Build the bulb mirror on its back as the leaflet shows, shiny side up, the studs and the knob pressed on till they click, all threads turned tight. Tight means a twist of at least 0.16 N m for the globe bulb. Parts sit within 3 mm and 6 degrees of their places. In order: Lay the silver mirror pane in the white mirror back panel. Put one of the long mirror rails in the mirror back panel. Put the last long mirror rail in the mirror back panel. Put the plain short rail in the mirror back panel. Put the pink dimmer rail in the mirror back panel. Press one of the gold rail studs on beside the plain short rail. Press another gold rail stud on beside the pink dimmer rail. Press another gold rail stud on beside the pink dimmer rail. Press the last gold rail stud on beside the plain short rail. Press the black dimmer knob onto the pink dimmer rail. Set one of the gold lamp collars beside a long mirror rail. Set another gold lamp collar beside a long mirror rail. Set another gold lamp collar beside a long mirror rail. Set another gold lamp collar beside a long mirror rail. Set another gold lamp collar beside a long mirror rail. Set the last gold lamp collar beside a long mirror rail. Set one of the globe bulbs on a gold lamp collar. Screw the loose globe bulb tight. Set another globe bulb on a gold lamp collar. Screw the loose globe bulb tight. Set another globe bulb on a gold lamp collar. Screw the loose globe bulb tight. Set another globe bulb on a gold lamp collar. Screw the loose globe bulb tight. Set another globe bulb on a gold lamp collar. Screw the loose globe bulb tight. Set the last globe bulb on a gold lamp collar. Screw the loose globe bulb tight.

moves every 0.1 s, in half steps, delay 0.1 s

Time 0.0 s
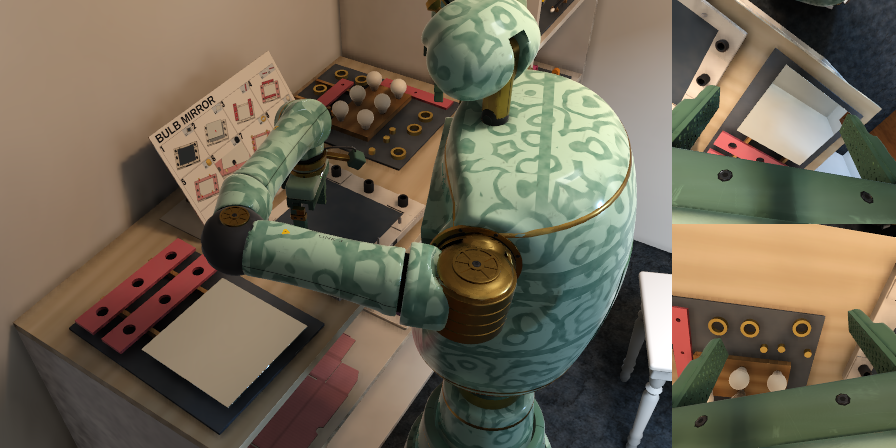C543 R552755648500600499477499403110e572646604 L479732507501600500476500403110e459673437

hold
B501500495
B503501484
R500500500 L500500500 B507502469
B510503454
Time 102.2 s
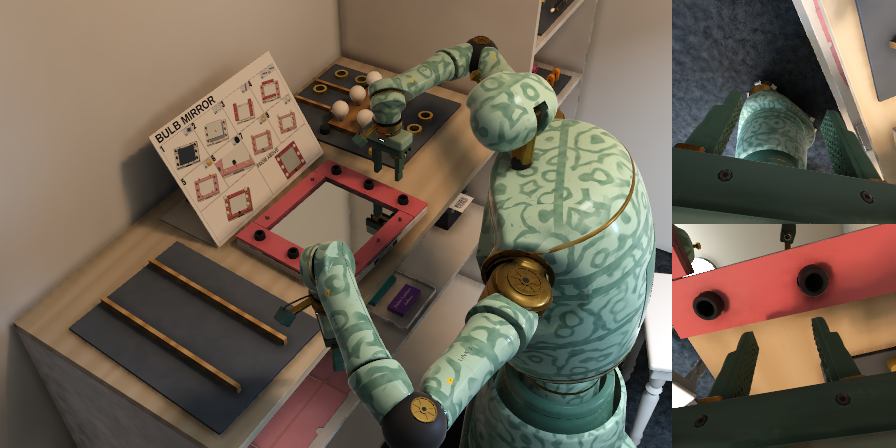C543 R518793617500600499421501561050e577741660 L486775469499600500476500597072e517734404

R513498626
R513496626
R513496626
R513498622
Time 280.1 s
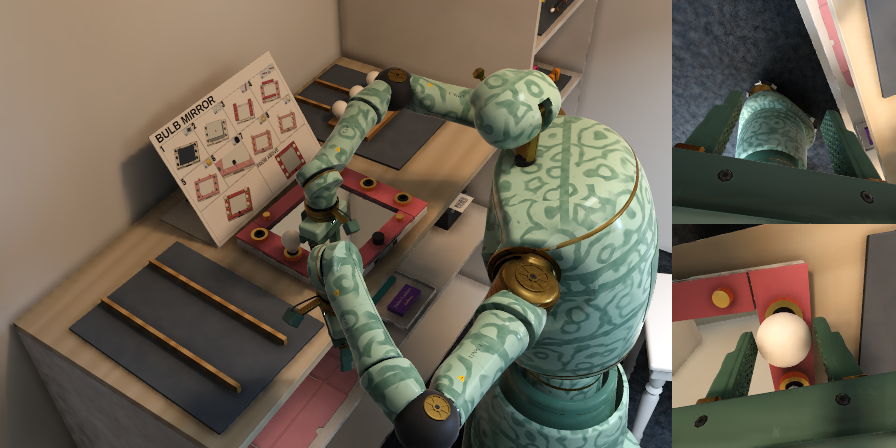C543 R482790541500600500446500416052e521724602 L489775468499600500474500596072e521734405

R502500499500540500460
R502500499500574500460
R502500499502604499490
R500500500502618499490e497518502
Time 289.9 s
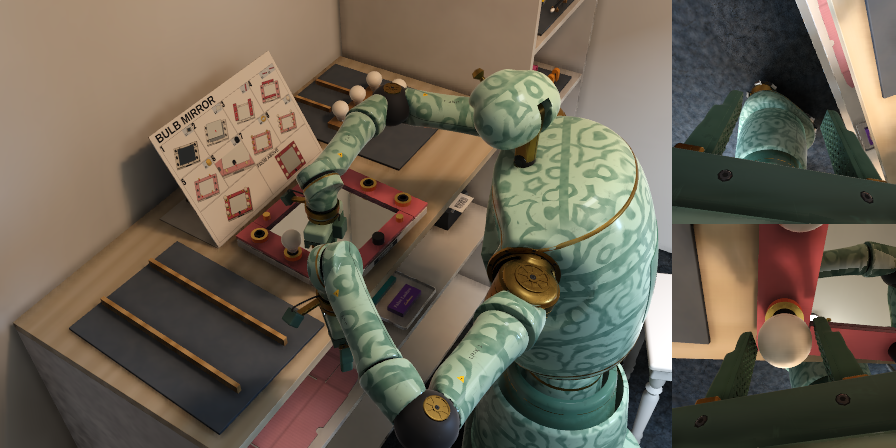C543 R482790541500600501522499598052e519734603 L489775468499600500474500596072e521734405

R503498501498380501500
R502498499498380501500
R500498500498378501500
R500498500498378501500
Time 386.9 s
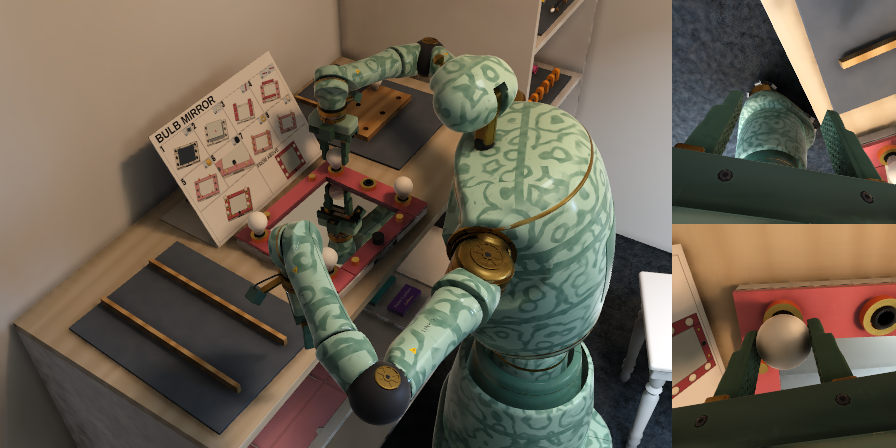C543 R486791628499600500589501454042e546747670 L473775481499600500473500596072e505734418

R503500501499502498517
hold
hold
hold
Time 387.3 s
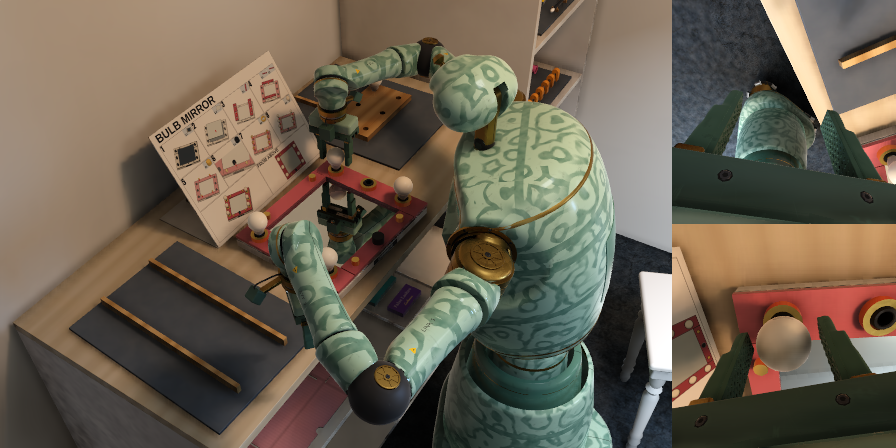C543 R487792628499600500589500454059e546747670 L473775481499600500474500596072e505734418

hold
R500498500
R500494500
R500480500
R502462503500498500500
R508444521500488500500
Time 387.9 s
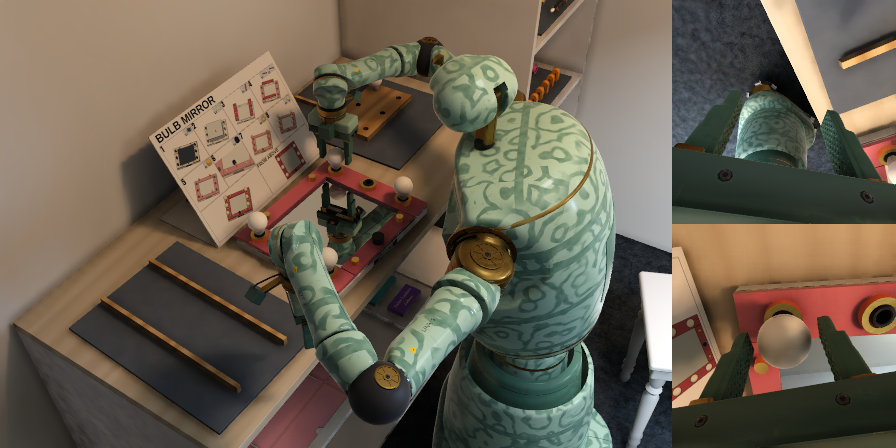C543 R486790628500600500589500453059e545746669 L473775481499600500474500596072e505734418

R517442546500476500500
R525462581500454500500
R533488609500432500500
R538500620500416500500
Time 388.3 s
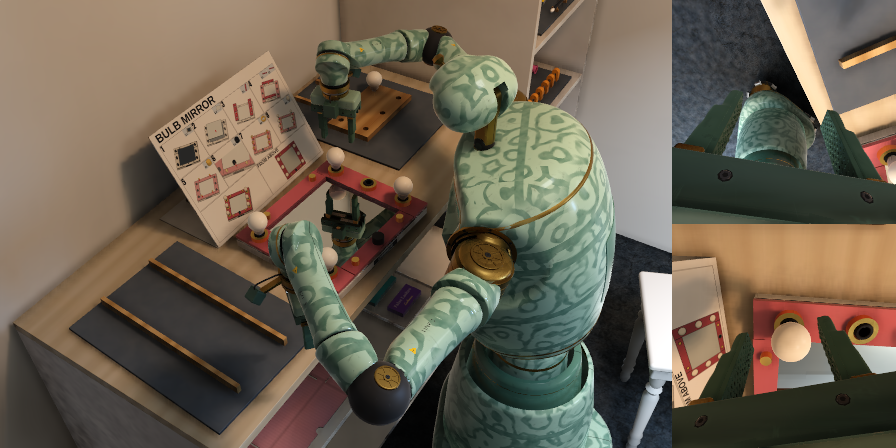C543 R489780638500600500596500471059e552739672 L473775481499600500474500596072e505734418

R539502622501404502500
R538504616501398502500
R535506612503396501500
R534506611503398501500
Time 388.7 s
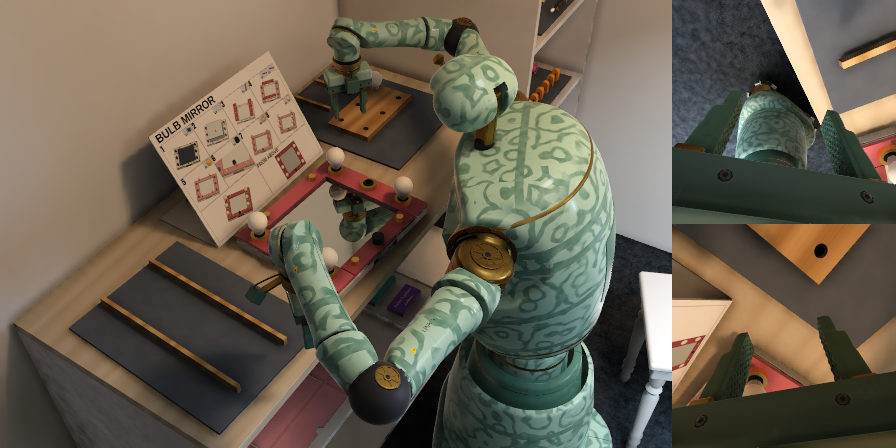C543 R497780663500600500593500537059e567737676 L473775481499600500474500596072e505734418

R533504609501398502500
R534504611502396503500
R535504612502398503500
R535504615503402501500
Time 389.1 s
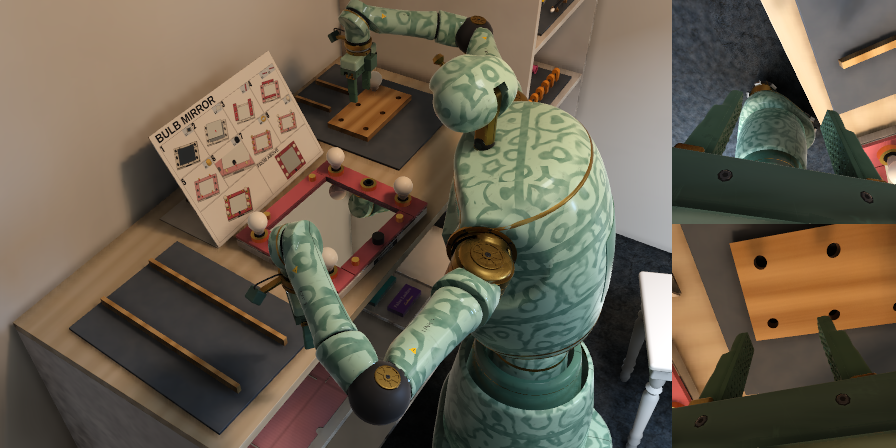C543 R504781687500600500541500591059e575737677 L473775481499600500474500596072e505734418

R536504617503408501500
R531504606503424501500
R527504587503442501500
R518502562503464501500
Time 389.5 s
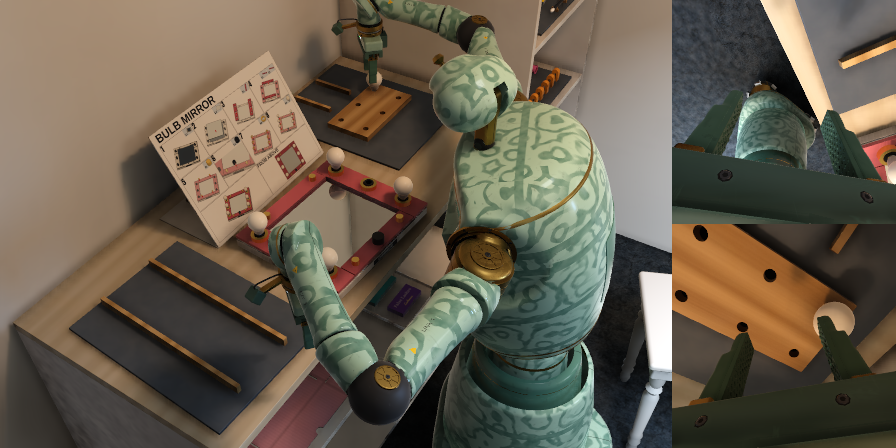C543 R511783711499600500477500597059e574737677 L473775481499600500474500596072e505734418

R511500540503478501500
R507500526503488501500
R505500518503492501500
hold
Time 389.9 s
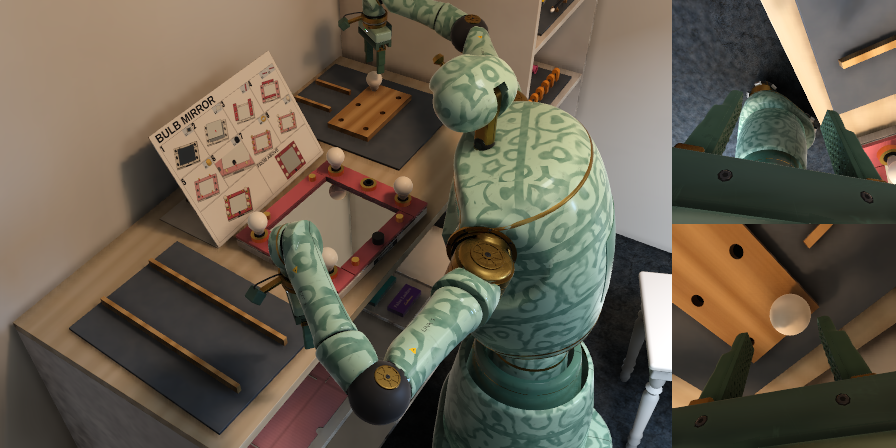C543 R514783721499600501458499591059e571736676 L473775481499600500474500596072e505734418

hold
hold
R500512500499500498500
R498528501
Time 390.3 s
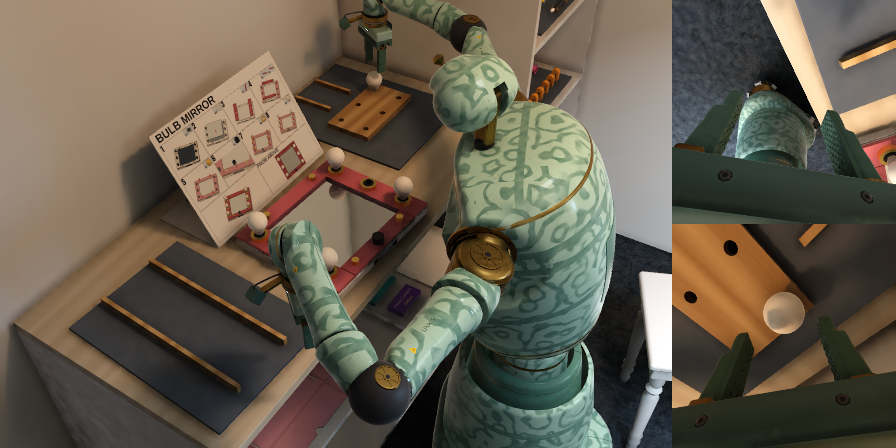C543 R514783722499600501457498590059e570736676 L473775481499600500474500596072e505734418

R497540499
R499544498
R500542500500502500500
R500534500
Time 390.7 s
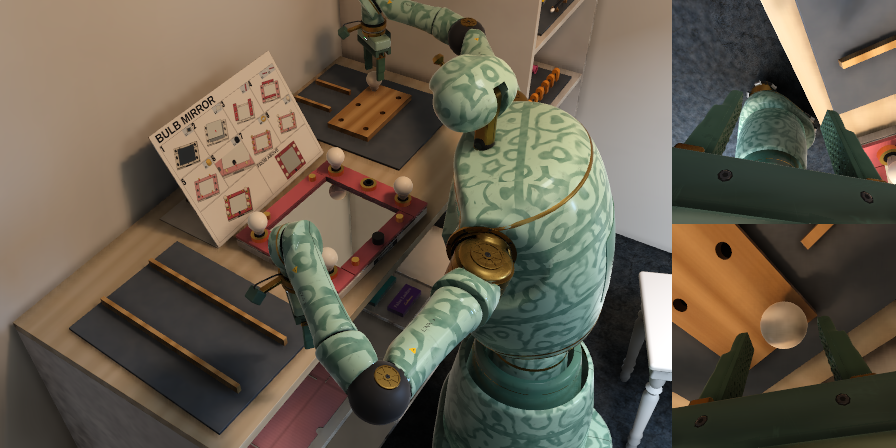C543 R513791722500600501456500590059e570739677 L473775481499600500474500596072e505734418

R500522500
R502512499
R502506499
hold
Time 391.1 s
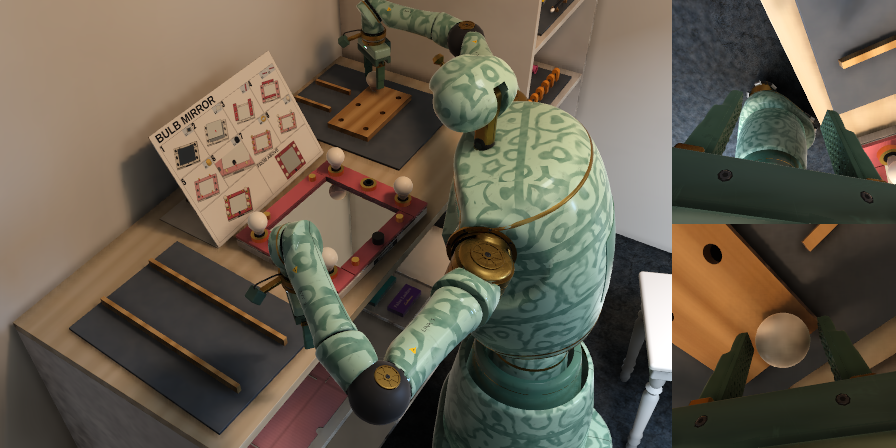C543 R513797722500600500457500590059e569740677 L473775481499600500474500596072e505734418

hold
hold
R500498500500500500460
R500498500500500500460
R502498499500500500460
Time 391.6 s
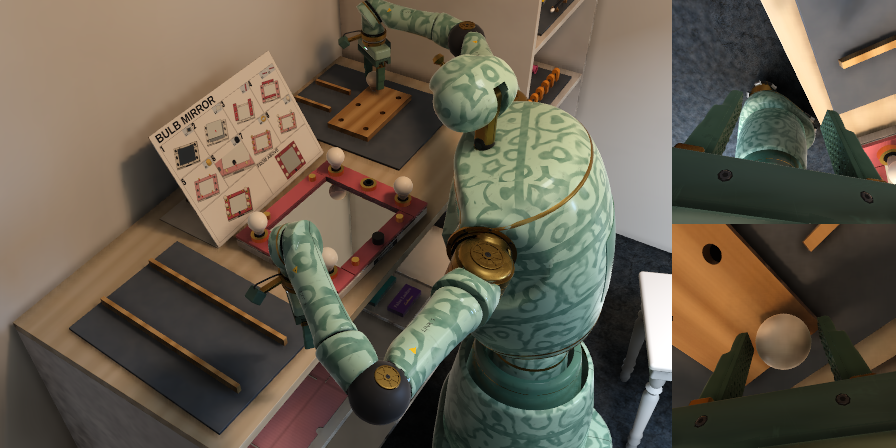C543 R513797722500600500457500590058e570741677 L473775481499600500474500596072e505734418

R502500499500500500490
R502500499500500500490
R500500500500500500490
R500490500
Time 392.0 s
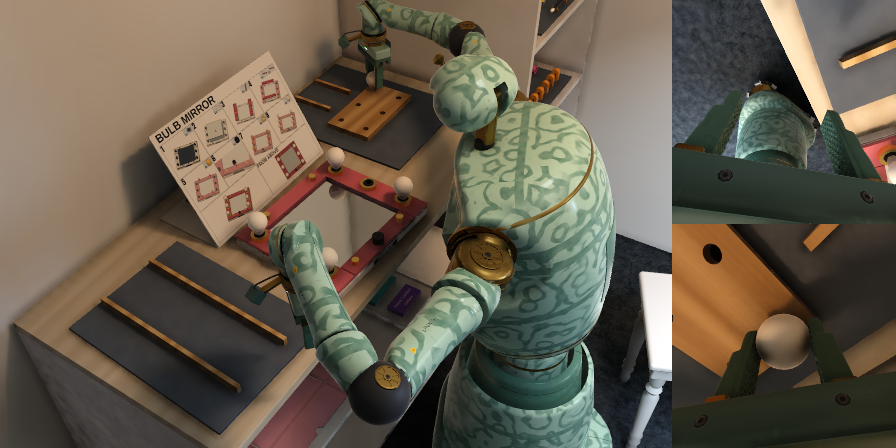C543 R513797722500600501457500590043e570741677 L473775481499600500474500596072e505734418

R500472500
R500454488498494501500e507478500
R499442468500484500500
R494448438500468500500
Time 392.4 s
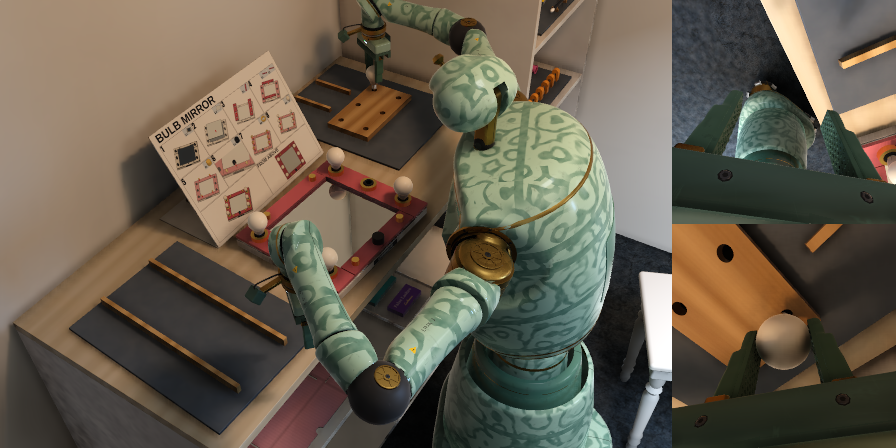C543 R513790721500600500454500589042e570738677 L473775481499600500474500596072e505734418

R489470403499448498500
R486488384497428499500
R484496378497414499500
R485498379497406499500
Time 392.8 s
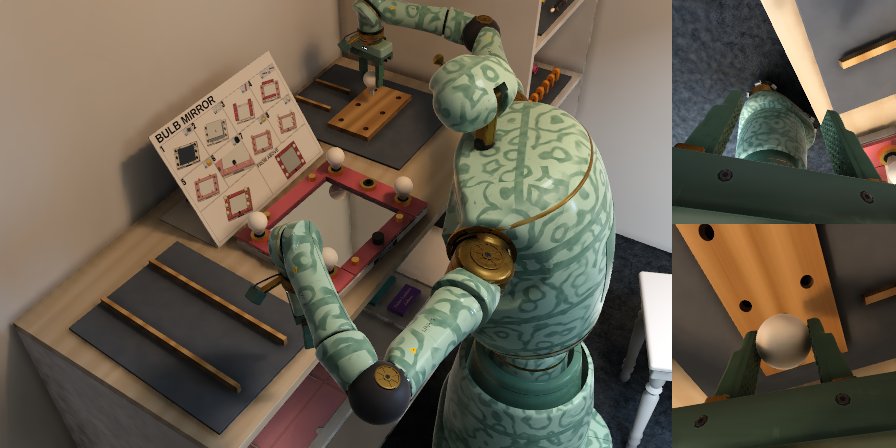C543 R511785700500600501422499562042e578737677 L473775481499600500474500596072e505734418

R486498381497400499500
R488498387497402499500
R488498391497402499500
R487498393497402499500
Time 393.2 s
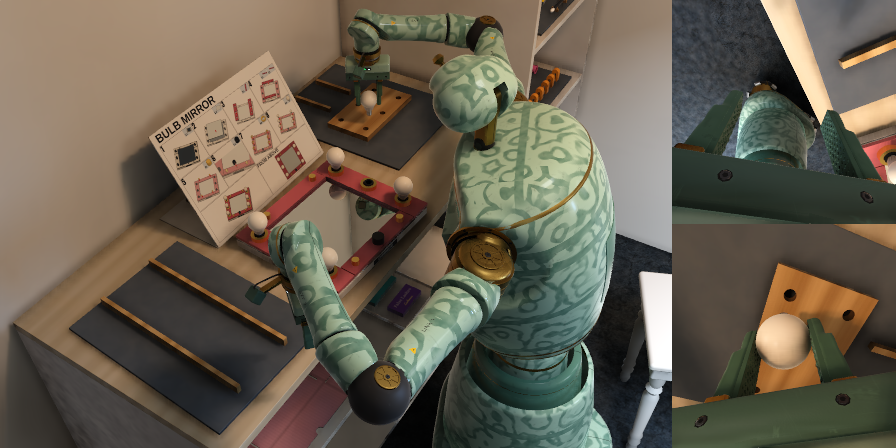C543 R508784676500600501400501495042e580738677 L473775481499600500474500596072e505734418

R487498393497402499500
R486498388498400501500e464480499
R486500384498400501500e455478496
R486498381498404501500
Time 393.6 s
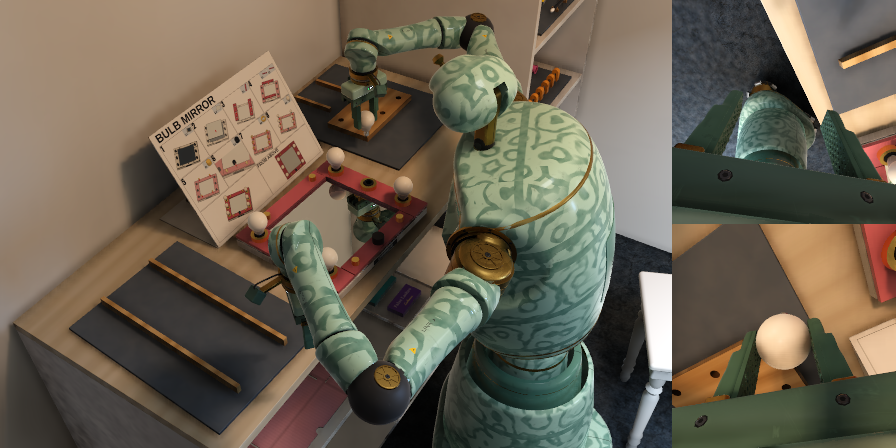C543 R505784653500600501429501430042e574735677 L473775481499600500474500596072e505734418

R486498376497408499500
R485498386497424499500
R488500406497442499500
R492500427498460501500
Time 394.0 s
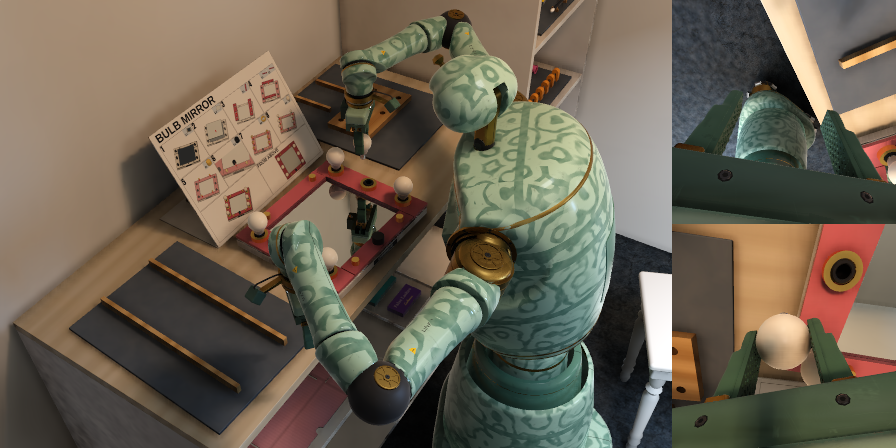C543 R503784629501600501482501402042e560731674 L473775481499600500474500596072e505734418

R495498451498476501500
R496498467498486501500
R498500478497490499500
R500500486
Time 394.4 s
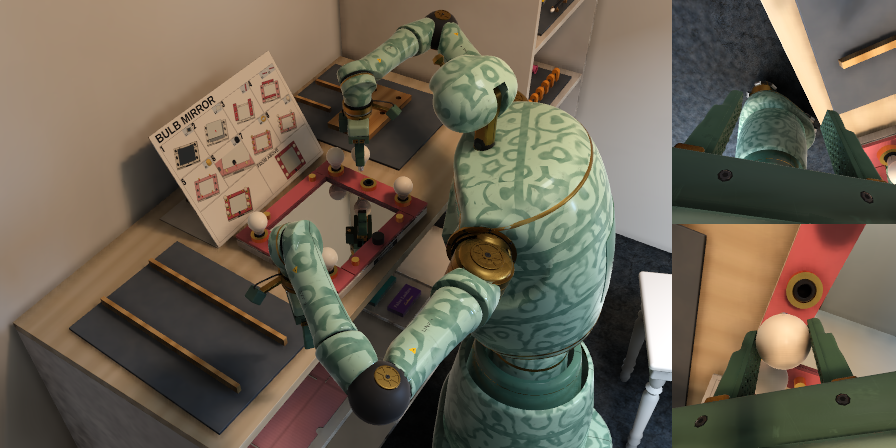C543 R502784619500600501499501400042e552729671 L473775481499600500474500596072e505734418

R500498493500498500500
hold
hold
hold
R511502491
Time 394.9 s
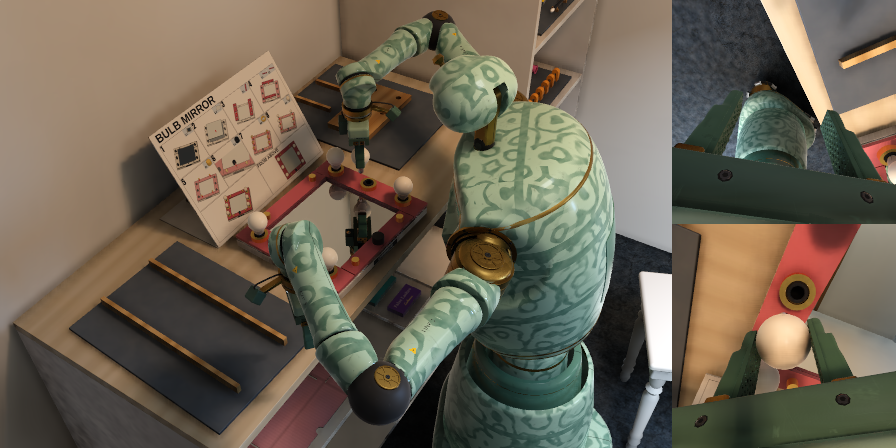C543 R502784618500600501501501400042e550729671 L473775481499600500474500596072e505734418

R520506480
R523510476
R518514479498500501500
R510516489
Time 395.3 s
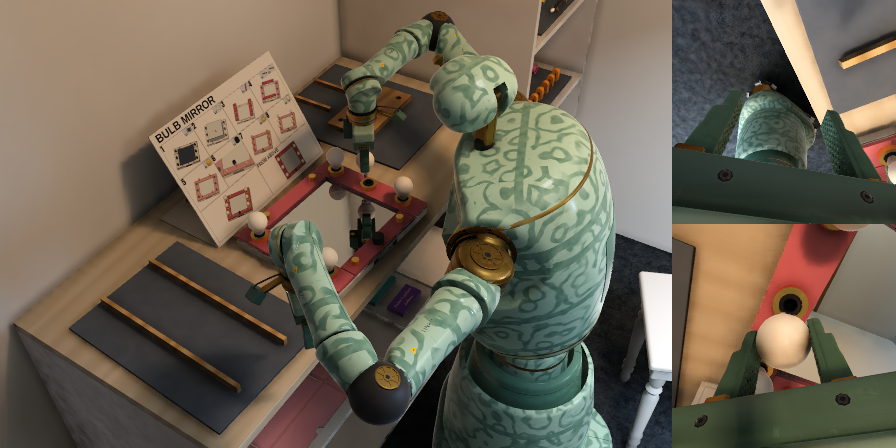C543 R505785614500600501500501400042e550730671 L473775481499600500474500596072e505734418

R505518497
R502514499
R502512499
hold
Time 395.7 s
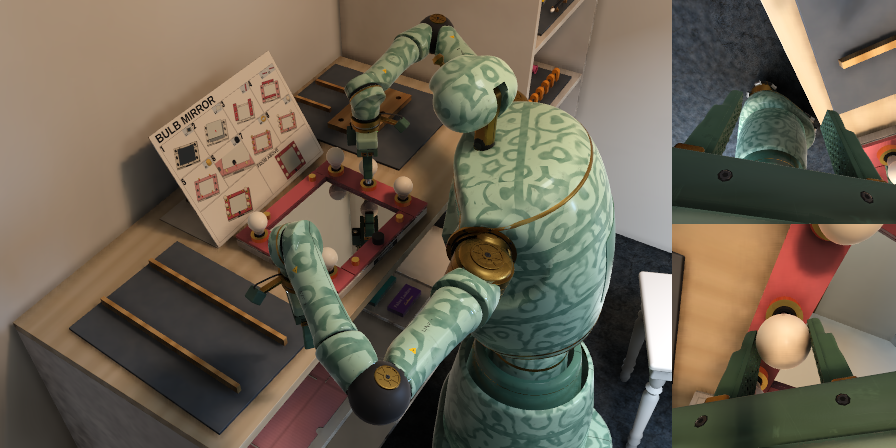C543 R506789613500600500500500400042e550732671 L473775481499600500474500596072e505734418

hold
hold
R501504502500550500500
R501504502502600499500
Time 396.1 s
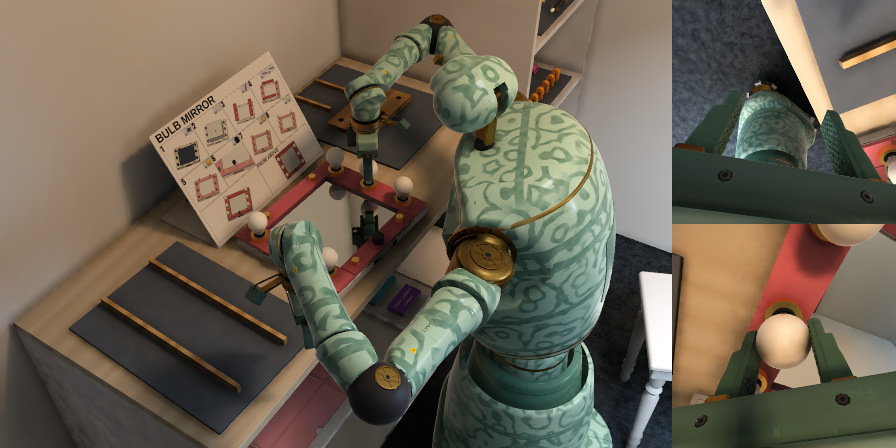C543 R506789613500600500497500400042e550732671 L473775481499600500474500596072e505734418

R501504502502620499500
R501504502502622499500
R501504502502624499500
R501504502502624499500
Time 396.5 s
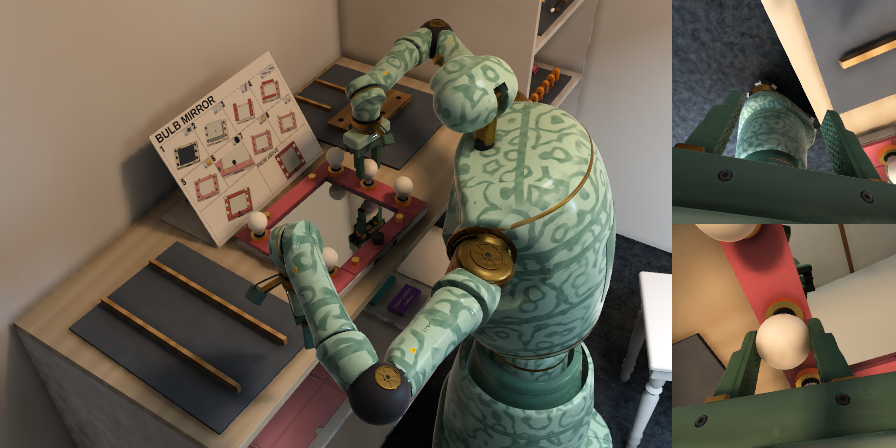C543 R506790613499600500422499438042e550735671 L473775481499600500474500596072e505734418

R501504502501624497500
R501504502501624497500
R501504502501622497500
R501504502501622497500e496510498
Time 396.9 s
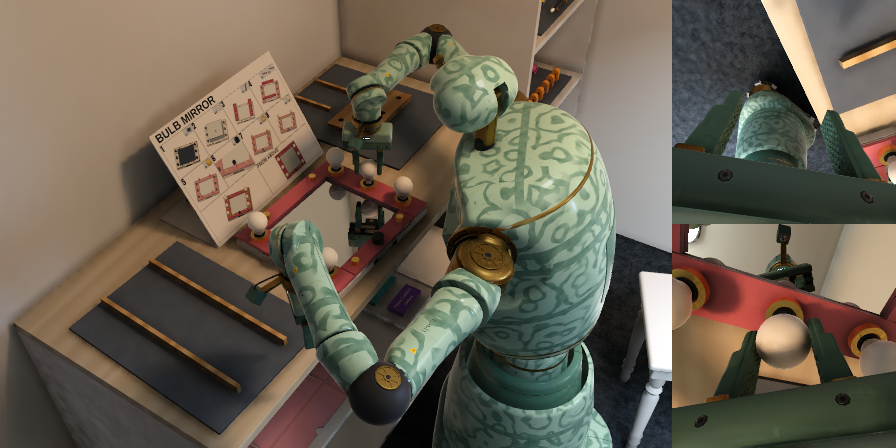C543 R506790613499600500403499523042e550739671 L473775481499600500474500596072e505734418

R501504502500624496500
R501504502500624496500
R501504502500624496500
R501502502498622497500
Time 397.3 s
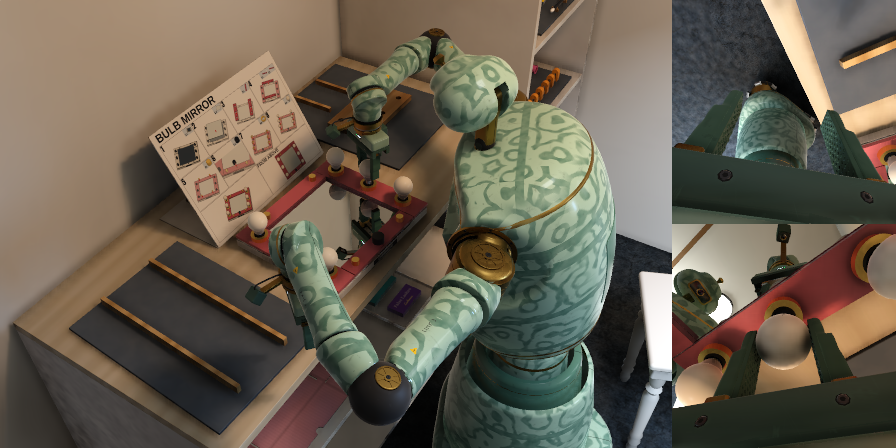C543 R506790613499600501458499591042e549742671 L473775481499600500473500596072e505734418

R501502502499622498500
R501502502499622498500
R501502502499622498500
R499502503499622498500
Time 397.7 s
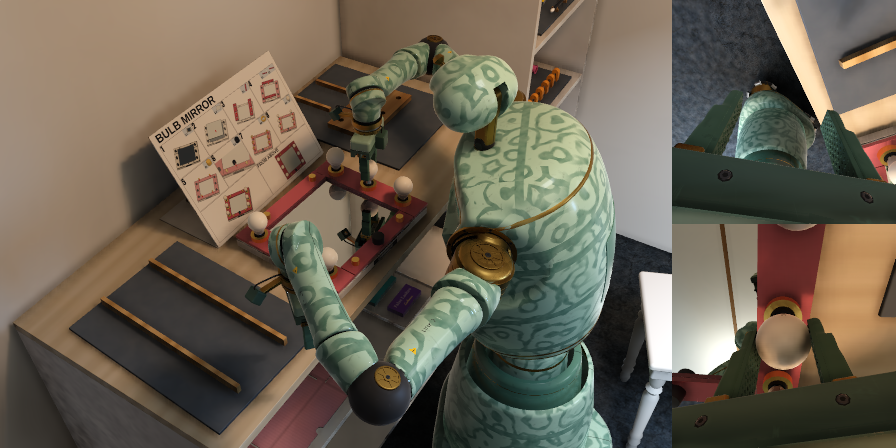C543 R506790613500600501544500590042e548746671 L473775481499600500473500596072e505734418

R499502503500624500500
R499502503502624499500
R500502504502622499500
R502502503502624499500
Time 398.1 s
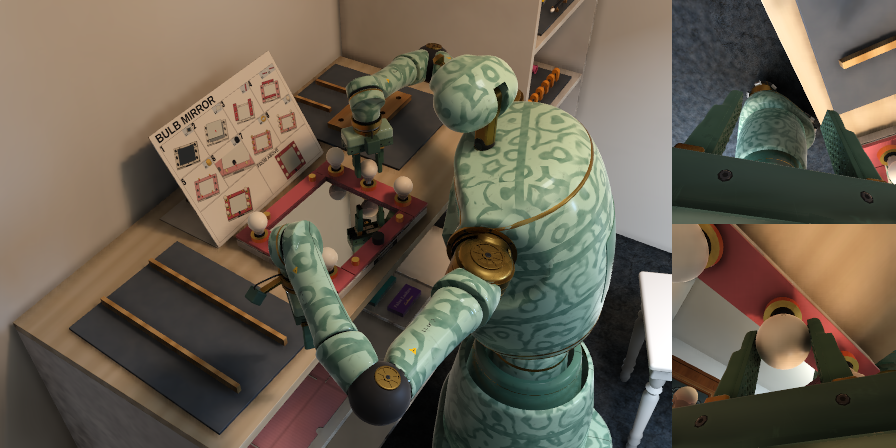C543 R506790612500600500598500522042e548751670 L473775481499600500474500596072e505734418

R502502503501624497500
R502502503501616497500e498514497
R502502503501572497500
R502502503501526497500
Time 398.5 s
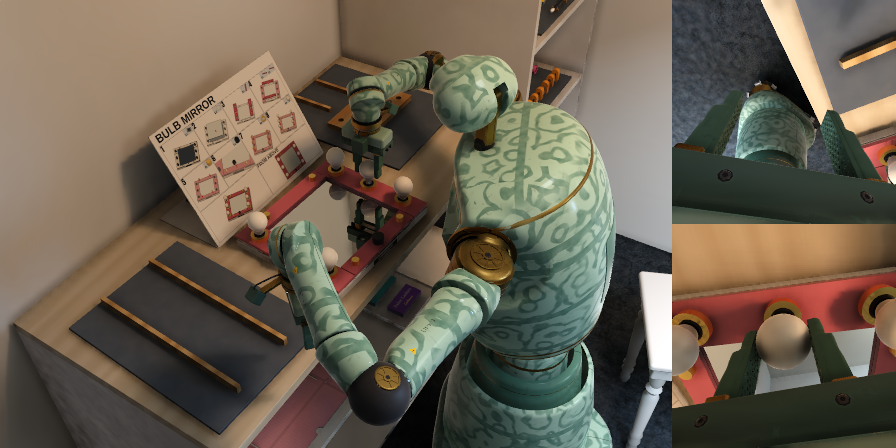C543 R506790613499600500582501442042e547755669 L473775481499600500473500596072e505734418

hold
hold
R501500502500500500500
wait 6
R500500500
R501500502500496500510
R501500502499482498500
